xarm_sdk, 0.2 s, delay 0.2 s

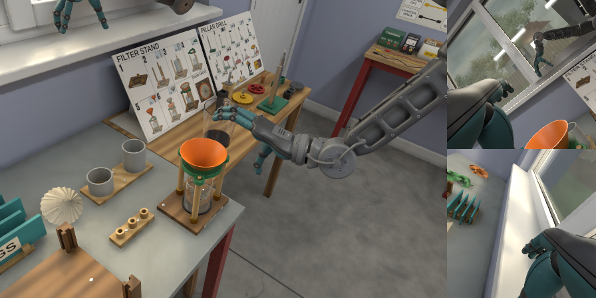R 459 -209 1136, 0 0 -100, 100 0 0, 96, tips 15 -12 123, 21 106 124, 4 106 125, -13 107 122. L 306 322 1045, 41 -58 -71, -35 62 -70, 96, tips 15 36 106, 21 -130 107, 4 -130 108, -12 -128 106. Base. Camera 714 735 1489, -53 -58 -62, -80 58 14
right.set_servo_cartesian([459.3, -208.9, 1136.3, 180.0, 0.0, 90.0])
right.set_gripper_position(850)
right.move_thumb(14.9, -12.0, 123.1)
right.move_index(21.1, 105.6, 124.2)
right.move_middle(3.9, 106.3, 125.3)
right.move_ring(-12.6, 106.7, 121.6)
left.set_servo_cartesian([305.6, 321.8, 1045.3, -135.2, 2.7, -147.4])
left.set_gripper_position(850)
left.move_thumb(15.3, 36.2, 106.5)
left.move_index(21.2, -129.6, 107.0)
left.move_middle(3.9, -130.4, 108.2)
left.move_ring(-12.5, -128.3, 106.0)
base.move(0.0, 0.0, 0.0)

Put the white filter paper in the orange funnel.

left.set_servo_cartesian([335.4, 333.1, 1060.7, -135.3, 2.7, -147.5])
left.move_thumb(15.5, 36.2, 106.3)
left.move_index(21.0, -129.6, 107.0)
left.move_middle(3.7, -130.8, 107.9)
left.move_ring(-12.7, -131.0, 104.0)
